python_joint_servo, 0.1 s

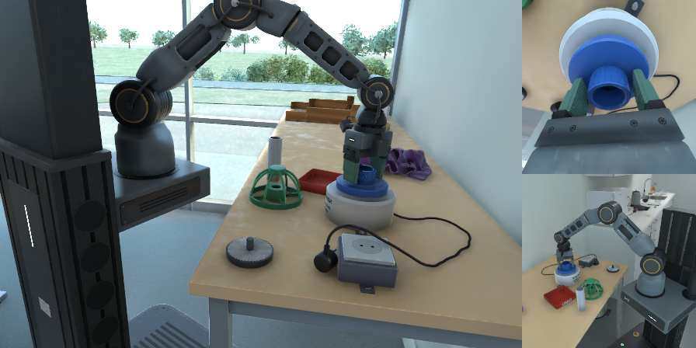R joints 61 40 84 0 55 54, 312 -464 108, 0 0 -100, 90 -43 0, 68. Torso joints 478. Base. Camera -480 -734 382, 77 55 -33, 59 -81 4
arm.servo_j([1.071, 0.705, 1.471, -0.004, 0.966, 0.949])
arm.gripper.move(0.068)
torso.move(0.478)
base.move(0.000, 0.000, 0.000)

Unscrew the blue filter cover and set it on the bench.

arm.servo_j([1.071, 0.703, 1.474, -0.004, 0.962, 1.285])
arm.gripper.move(0.028)
